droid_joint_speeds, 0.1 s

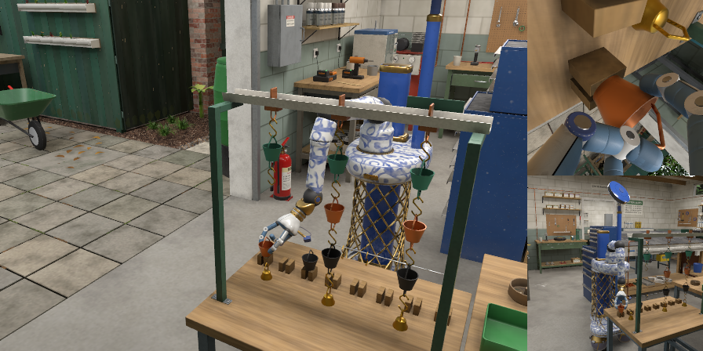R joints 16 75 1 97 17 -41 -5, 626 -207 63, 65 -38 -65, 57 -32 76, 50, tips 0 28 103, 31 15 149, -32 15 149. Torso joints 571. Base. Camera 1873 475 910, -81 -46 -37, -49 87 0

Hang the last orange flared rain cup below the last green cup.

[-0.01, -0.44, -0.01, 0.40, 0.01, 0.04, 0.00, 0.76, 0.000, 0.000, 0.000, 0.000, 0.000, 0.000, 0.000, 0.000, 0.000, 0.000, 0.000, 0.000, 0.00]
